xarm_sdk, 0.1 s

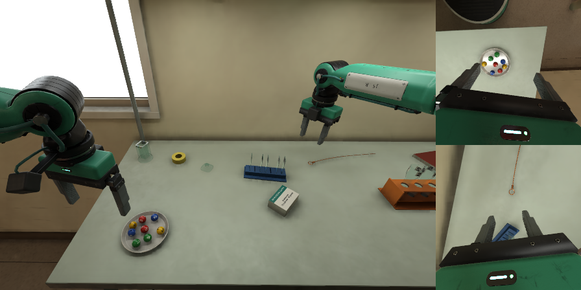R 738 -313 124, 0 1 -100, -78 -62 -1, 56. L 414 245 169, -1 1 -100, 22 98 1, 110. Base. Head 1 35. Camera 143 1 500, 82 1 -57, 1 -100 0
right.set_servo_cartesian([737.8, -313.5, 123.9, -179.7, 0.4, -51.6])
right.set_gripper_position(430)
left.set_servo_cartesian([413.6, 244.8, 169.4, 179.5, -0.8, 167.4])
left.set_gripper_position(850)
base.move(0.0, 0.0, 0.0)
head.move(0.5, 34.6)

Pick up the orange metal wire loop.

right.set_servo_cartesian([748.2, -332.2, 86.8, -180.0, 0.0, -63.1])
left.set_servo_cartesian([413.6, 244.9, 169.4, 179.5, -0.8, 167.4])
base.move(0.0, 0.2, 0.0)
head.move(0.7, 34.7)
